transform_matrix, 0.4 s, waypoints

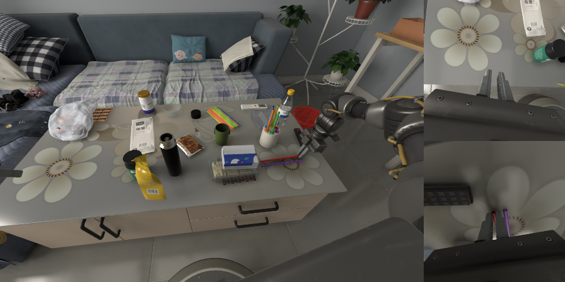R 499 -592 471, 3 21 -98, -99 13 0, 8. L 560 447 685, 47 -18 -87, -35 -94 0, 14. Base. Camera 128 -24 1098, 67 -21 -71, -30 -95 0
right matrix: -0.128 -0.991 0.026 0.499 -0.970 0.130 0.208 -0.592 -0.209 0.002 -0.978 0.471; gripper: 0.008
left matrix: 0.812 -0.349 0.468 0.560 -0.301 -0.937 -0.177 0.447 0.500 0.003 -0.866 0.685; gripper: 0.014
base: 0.000 0.000 0.000

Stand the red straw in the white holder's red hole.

right matrix: 0.116 -0.974 0.193 0.544 -0.993 -0.114 0.022 -0.609 0.001 -0.194 -0.981 0.563; gripper: 0.009
left matrix: 0.811 -0.349 0.469 0.560 -0.301 -0.937 -0.177 0.447 0.501 0.003 -0.865 0.685
